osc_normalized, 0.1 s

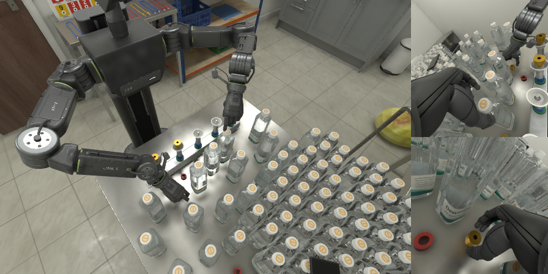R 568 -127 38, -4 14 -99, 97 26 0, 37, tips 12 15 105, 20 64 105, 6 64 105, -8 34 55, -18 33 50. L 524 122 249, -9 -11 -99, -75 66 0, 36, tips 13 -6 104, 12 -73 105, 5 -37 63, -8 -34 55, -18 -32 50. Base. Camera 831 -242 823, -43 38 -82, 64 77 3

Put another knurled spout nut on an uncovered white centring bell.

[-0.002, 0.004, -0.007, 0.000, 0.000, 0.000, 0.32, 0.000, 0.012, 0.000, 0.000, -0.013, 0.000, 0.000, -0.013, 0.000, 0.000, 0.000, 0.000, 0.000, 0.000, 0.000, 0.000, 0.000, 0.000, 0.000, 0.000, 0.000, 0.09, 0.000, 0.000, 0.000, 0.000, 0.000, 0.000, 0.000, 0.000, 0.000, 0.000, 0.000, 0.000, 0.000, 0.000, 0.000, 0.000, 0.000, 0.000]
